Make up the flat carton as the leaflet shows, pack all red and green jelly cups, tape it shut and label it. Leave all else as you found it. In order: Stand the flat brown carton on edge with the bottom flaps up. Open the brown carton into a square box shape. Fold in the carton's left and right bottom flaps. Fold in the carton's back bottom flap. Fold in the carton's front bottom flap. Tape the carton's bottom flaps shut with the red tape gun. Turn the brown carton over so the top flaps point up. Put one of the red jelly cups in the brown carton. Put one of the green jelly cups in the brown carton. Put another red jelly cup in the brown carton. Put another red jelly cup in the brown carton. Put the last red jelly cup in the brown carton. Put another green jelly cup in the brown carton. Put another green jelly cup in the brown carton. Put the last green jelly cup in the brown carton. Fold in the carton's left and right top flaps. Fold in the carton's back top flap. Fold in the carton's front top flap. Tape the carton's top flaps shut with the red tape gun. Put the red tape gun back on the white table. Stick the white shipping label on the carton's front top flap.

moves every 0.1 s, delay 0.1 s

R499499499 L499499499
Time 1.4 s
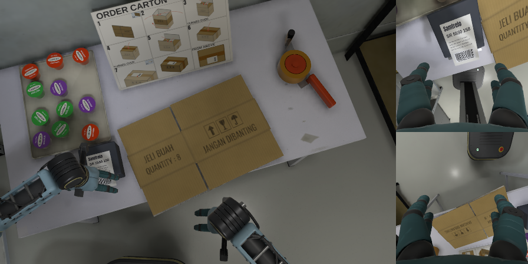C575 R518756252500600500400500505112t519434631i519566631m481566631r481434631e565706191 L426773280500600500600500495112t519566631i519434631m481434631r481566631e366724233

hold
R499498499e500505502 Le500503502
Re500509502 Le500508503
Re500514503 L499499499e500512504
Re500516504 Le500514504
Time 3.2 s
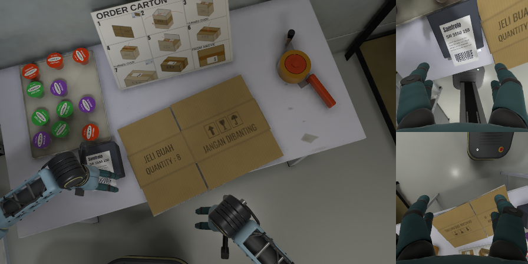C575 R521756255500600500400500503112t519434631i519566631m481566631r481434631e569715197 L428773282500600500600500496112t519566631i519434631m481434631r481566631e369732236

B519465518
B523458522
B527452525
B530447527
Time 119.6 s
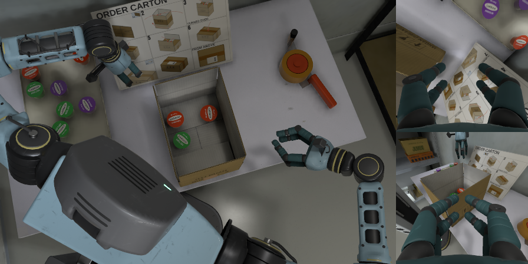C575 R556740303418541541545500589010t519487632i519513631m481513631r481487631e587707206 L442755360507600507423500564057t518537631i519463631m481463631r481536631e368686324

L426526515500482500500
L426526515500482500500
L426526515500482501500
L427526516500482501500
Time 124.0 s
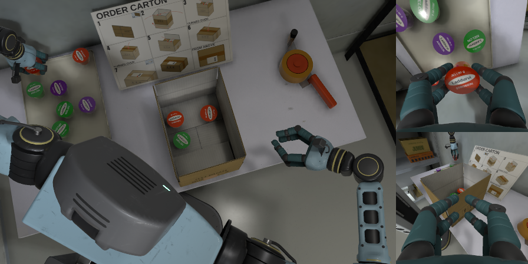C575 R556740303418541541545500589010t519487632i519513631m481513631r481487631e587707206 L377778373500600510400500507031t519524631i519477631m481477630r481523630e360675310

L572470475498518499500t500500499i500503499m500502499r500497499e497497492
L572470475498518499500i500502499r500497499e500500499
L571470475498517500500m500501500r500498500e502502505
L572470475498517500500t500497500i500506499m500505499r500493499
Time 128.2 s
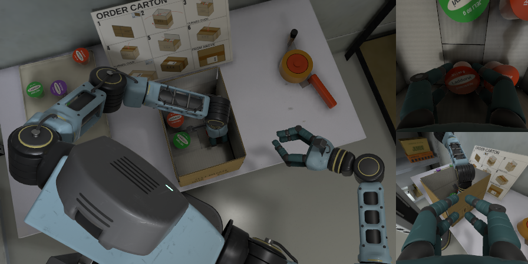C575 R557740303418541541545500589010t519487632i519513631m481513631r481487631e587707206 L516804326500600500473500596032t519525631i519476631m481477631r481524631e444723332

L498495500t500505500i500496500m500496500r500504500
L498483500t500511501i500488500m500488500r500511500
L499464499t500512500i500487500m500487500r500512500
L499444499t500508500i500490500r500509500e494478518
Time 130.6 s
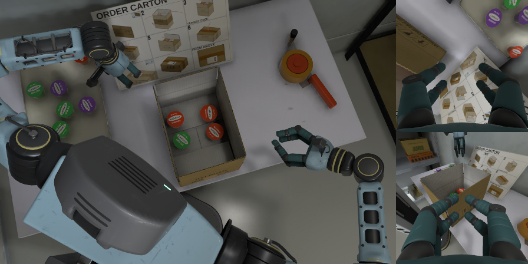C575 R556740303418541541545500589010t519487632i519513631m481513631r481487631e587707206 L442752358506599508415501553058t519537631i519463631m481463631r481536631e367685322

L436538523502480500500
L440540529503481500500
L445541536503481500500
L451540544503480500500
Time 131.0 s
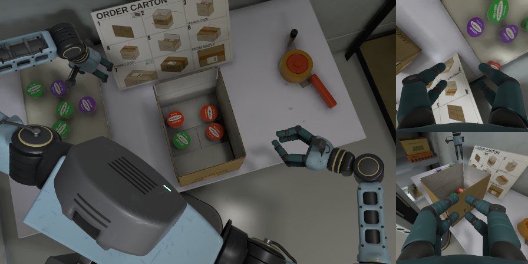C575 R556740303419541541545500589010t519487632i519513631m481513631r481487631e587707206 L420766367505599511405501532058t519537631i519463631m481463631r481536631e363681316

L457539551503480500500
L462539555503480500500
L466541556502480500500
L474543547502482500500e526531527
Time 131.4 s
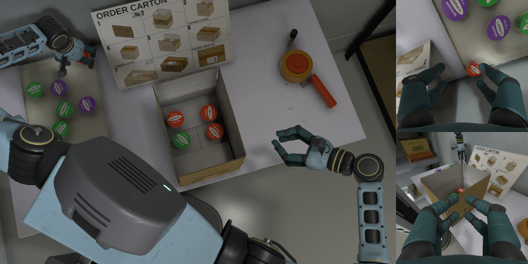C575 R556740303419541541545500589010t519487632i519513631m481513631r481487631e587707206 L405780384502599514400501509058t519537631i519463631m481463631r481536631e368689322

L484546530502484501500e526531523
L493540515502489501500
L499527504501493501500
L502513501
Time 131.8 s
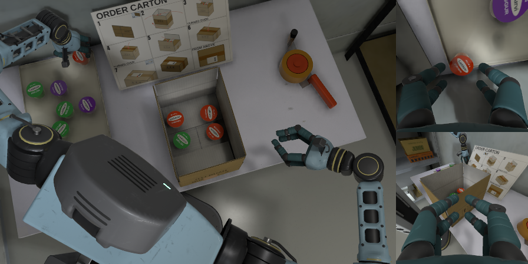C575 R556740303419541541545500589010t519487632i519513631m481513631r481487631e587707206 L399795395499599515400500490058t519537631i519463631m481463631r481537631e375698328

L502504499
hold
hold
hold
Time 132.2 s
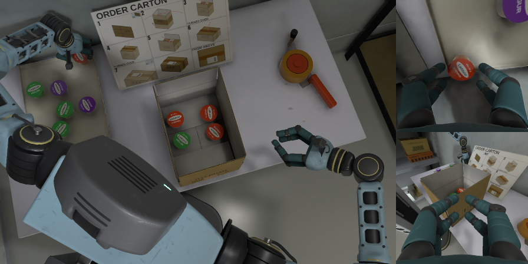C575 R556740303419541541545500589010t519487632i519513631m481513631r481487631e587707206 L399797395499599516401500490058t519537631i519463631m481463631r481537631e375699328

L501517499t500488500i500512500m500512500r500488500
L501531499
L501530498499500500500t500499500i500502500m500503500r500498500
Lt500497499i500507499m500507499r500493499
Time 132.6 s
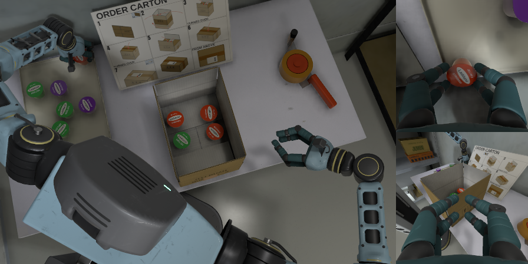C575 R556740303419541541545500589010t519487632i519513631m481513631r481487631e587707206 L399804395499599515401500490040t519528631i519472631m481471631r481529631e379703330

L500504499t500492498i500514497m500514497r500486497
Lt500487497i500518496m500518496r500482496
L500496499t500501500i500500501m500499500r500500501
L500490499t500499500i500503499m500501500r500496499
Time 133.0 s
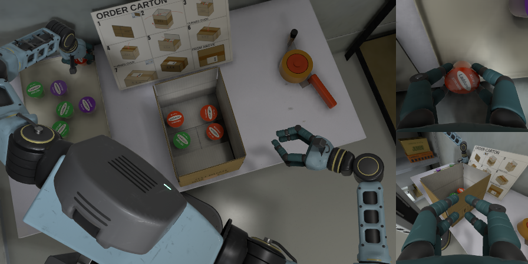C575 R556740303419541541545500589010t519487632i519513631m481513631r481487631e587707206 L399805395499599515401500490033t519525630i519476631m481477630r481524631e379704330

L500473499t500496499i500509497m500507498r500491497
L501455497t500492498i500513496m500511497r500487496
L507441486500505500500m500511497
L514437472500510500500r500489497
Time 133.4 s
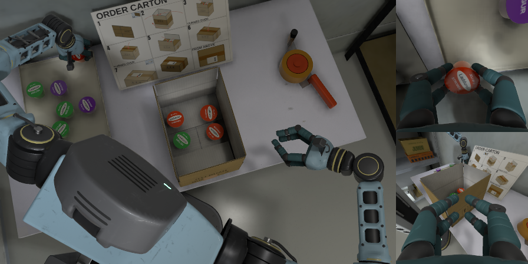C575 R556740303418541541545500589010t519487632i519513631m481513631r481487631e587707206 L400793394499599515400500491031t519524630i519477630m481478629r481523630e373696327

L522442455499515500500t500495499i500511497m500509498
L528450445498518500500m500508498r500490497
L533455440497519500500t500496499i500510497m500507498
L537457440497519500500m500507499r500491498
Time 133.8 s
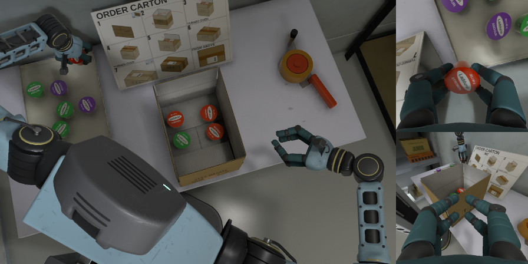C575 R556740303418541541545500589010t519487632i519513631m481513631r481487631e587707206 L408775378501599515400499510031t519524630i519477630m481478630r481523630e364684318

L542457445497518500500i500509498
L548456451497519500500
L554456459497519500500
L559456465497519500500t499497500i500508498m500506499r500492498
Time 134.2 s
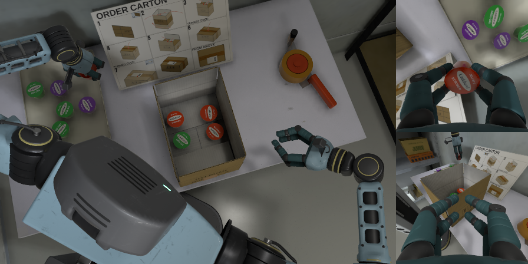C575 R556740303418541541545500589010t519487632i519513631m481513631r481487631e587707206 L427758359504599512406499533031t519524630i519477630m481478630r481523630e362679315

L563458469497519500500i500507498m500505498r500493498
L565461471497519501500r500494498
L568468470497519501500t500498500m500504499r500494499e539530546
L570475467497519501500i500505499r500495499
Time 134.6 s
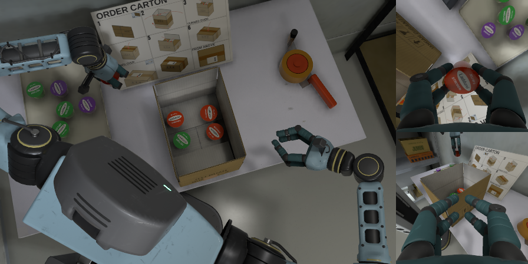C575 R556740303419541541545500589010t519487632i519513631m481513631r481487631e587707206 L446746350504600508414500551032t518525631i519477630m481478630r481523630e370687326

L571483464498519501500t500498499m500503499
L571489462498519501500
L571494460498518501500r500495499
L571497460498518501500i500506498m500504499r500494498
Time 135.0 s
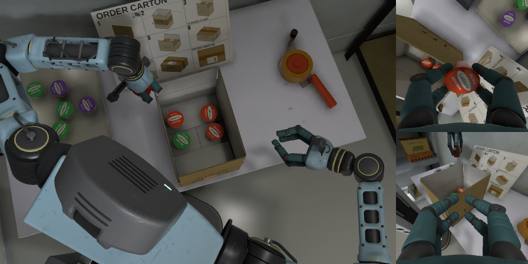C575 R557740303419541541545500589010t519487632i519513631m481513631r481487631e587707206 L471742338504600505427499569032t519525630i519477631m481477630r481523630e393697342

L571498459498518501500t500495499i500509497m500507498r500491497
L571497460498519501500t500494499i500511497m500509498r500489497e586506514
L571497459498519501500i500511497e585492508
L570498460499519501500e584487499
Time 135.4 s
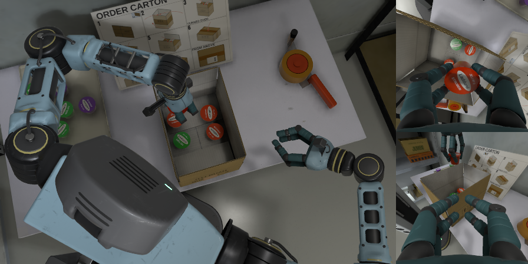C575 R557740303419541541545500589010t519487632i519513631m481513631r481487631e587707206 L498741323501600501446499584031t519524630i519477630m481478630r481523630e423701348

L569502461499518501500t500495499i500510497m500508498r500491498
L565510463499518501500t500496499i500509497m500506498r500492498
L550531471499518500500t500497499i500508498m500505499r500493498
L533553480499517499500i500507498
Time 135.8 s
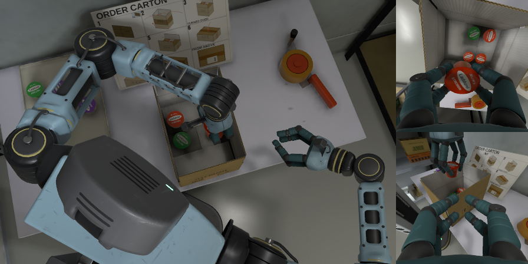C575 R557741303418541541545500589010t519487632i519513631m481513631r481487631e587707206 L520747311498600501466499594031t519524630i519477630m481478630r481523630e449699342

L515570491
L504578497500506498500
L499581500500502498500
L498582500i500509497m500506498
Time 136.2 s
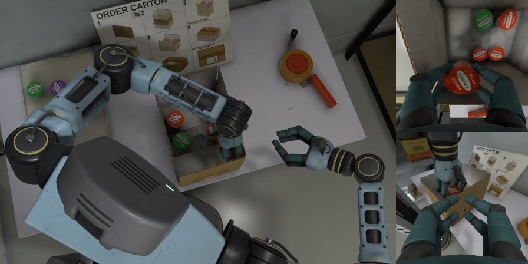C575 R557740303419541541545500589010t519487632i519513631m481513631r481487631e587707206 L522770309499600500473499596031t519524630i519477630m481478630r481523630e452709337

L498581500
L497577500
L497563500t500496499i500509498m500507499r500491498
L497546501t500495499i500510497m500508498r500490497
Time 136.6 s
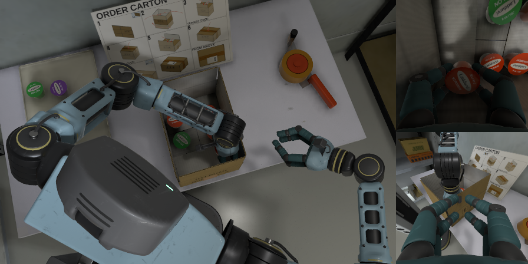C575 R557740303419541541545500589010t519487632i519513631m481513631r481487631e587707206 L522796309499600500473500596031t519524630i519477630m481478630r481523630e452719330

L497527501t500494499i500511497r500489497
L497515501
Lt500495499i500510497m500507498r500490498
Lt500496499i500509498r500491498
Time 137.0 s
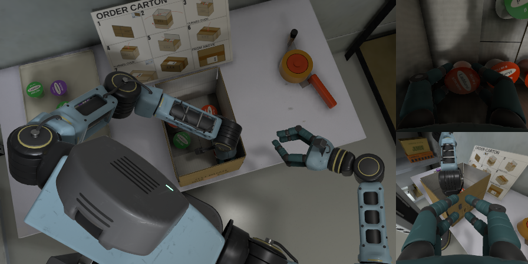C575 R557740303418541541545500589010t519487632i519513631m481513631r481487631e587707206 L522803309500600500473500596031t519524630i519477630m481478630r481523630e453722328

Li500508498m500506498r500492498
L499500500t499497499i500507498m500505499r500493498
hold
Lm500505499
hold
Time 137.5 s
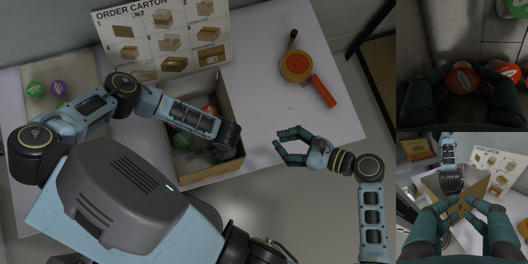C575 R557740303418541541545500589010t519487632i519513631m481513631r481487631e587707206 L522803309500600500473500596031t518524630i519477630m481478630r481523630e452722328

Li500508498
L498499501
L497500501i500509498m500507498r500492498
hold
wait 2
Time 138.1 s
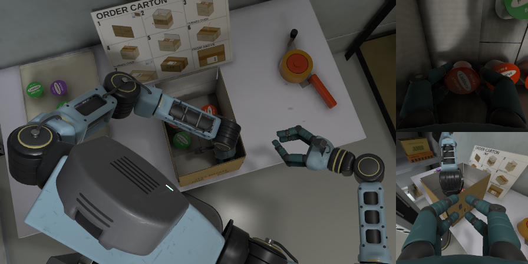C575 R557740303418541541545500589010t519487632i519513631m481513631r481487631e587707206 L522804310500600500473500596031t518524630i519477630m481478630r481523630e452722328

L499498499i500506499m500505499r500494499
Lt500499500i500502500m500502500r500498500
L499496500t500501500i500499500m500499500r500501500
L498491500t500503500i500497500m500497500r500503500
L499472500t500505500i500495500m500495500r500505500
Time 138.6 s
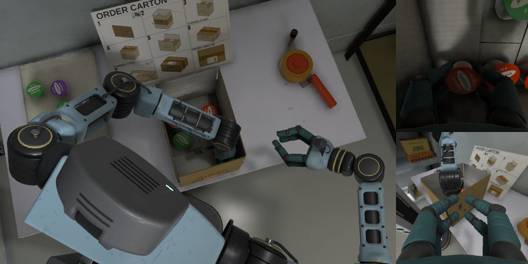C575 R557740303418541541545500589010t519487632i519513631m481513631r481487631e587707206 L522803310500600500473500596033t518525630i519476631m481477630r481524631e452721328

L499452499t500513500i500487500m500486500r500513500
L499434499t500511501i500488500m500488501
L498425500i500491500r500509500
L498420500t500501500i500496500
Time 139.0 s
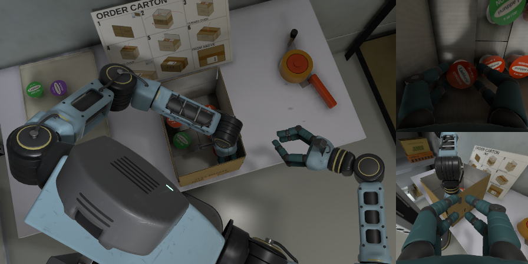C575 R557740303418541541545500589010t519487632i519513631m481513631r481487631e587707206 L522786310501600500473500596056t518537631i519465631m481466631r481535631e450715334

L498418500i500499500
L497418500500497501500t500499500
L492421501500493501500e501469514
L473436506499488501500
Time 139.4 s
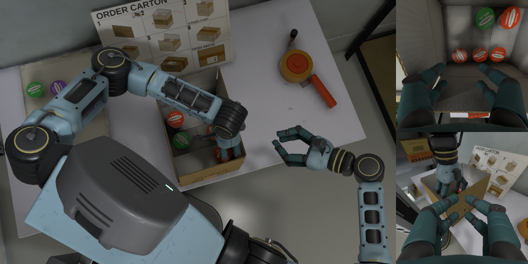C575 R557740303418541541545500589010t519487632i519513631m481513631r481487631e587707206 L521759310501600501471500596057t518537631i519463631m481464631r481537631e450705340

L451455512500484501500e463478522
L432476518499480501500e441483523
L423491520500479501500e427488519
L420499521499479501500
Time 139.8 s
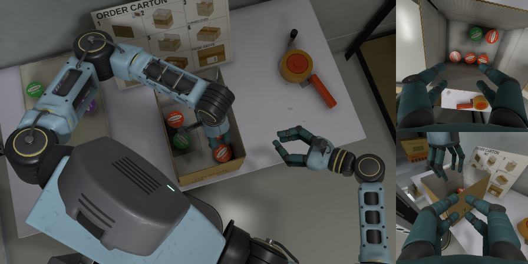C575 R557740303418541541545500589010t519487632i519513631m481513631r481487631e587707206 L505744314501600501453500588057t518537631i519463631m481464631r481537631e433699347

L421502523499479501500
L429503534499479501500
L436505547500478502500
L439509553500479502500
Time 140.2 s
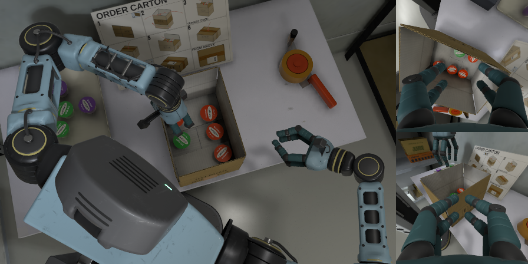C575 R557740303418541541545500589010t519487632i519513631m481513631r481487631e587707206 L480744324502600500433501574057t518537631i519463631m481464631r481537631e403697346

L437514551500478501500
L434520544500479501500
L430524536500479501500
L428528526501479501500
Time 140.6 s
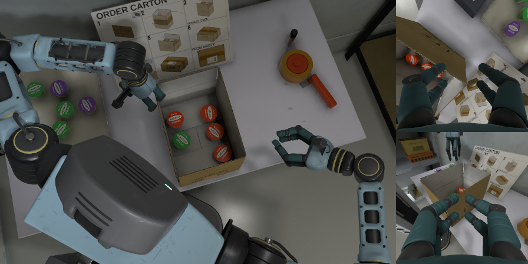C575 R557740303418541541545500589010t519487632i519513631m481513631r481487631e587707206 L459750341501600500417501555057t518537631i519463631m481464631r481537631e380692334

L426531517501479501500
L426533507501479501500
L426534499500479501500
L428535489500479501500
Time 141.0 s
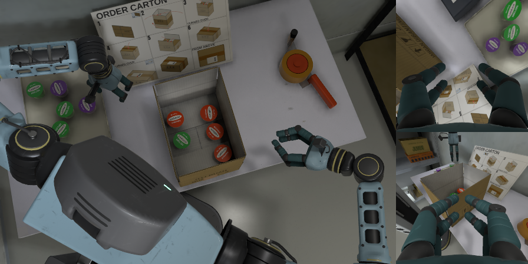C575 R556740303418541541545500589010t519487632i519513631m481513631r481487631e587707206 L434761347500600500406500533057t518537631i519463631m481464631r481537631e364683318

L430536483500479500500
L433538485501479500500
L434540492501479500500
L435542502500479501500
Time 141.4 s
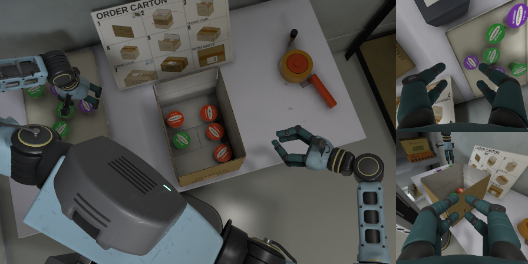C575 R556740303418541541545500589010t519487632i519513631m481513631r481487631e587707206 L408775342501600500400501505057t518537631i519463631m481463631r481537631e359673306

L438544510500480501500
L454547510500482501500
L472547507500486501500
L489535502500491501500
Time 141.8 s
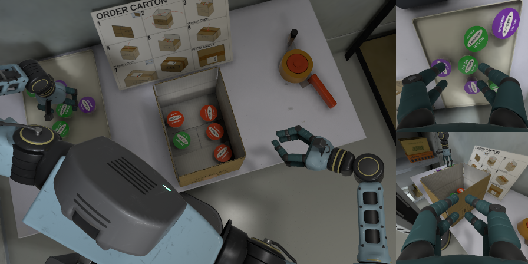C575 R556740303419541541545500589010t519487632i519513631m481513631r481487631e587707206 L391789345501600500401500485057t518537631i519463631m481464631r481537631e360677309

L497520500501495500500
L500507499
L500502499501499500500
hold
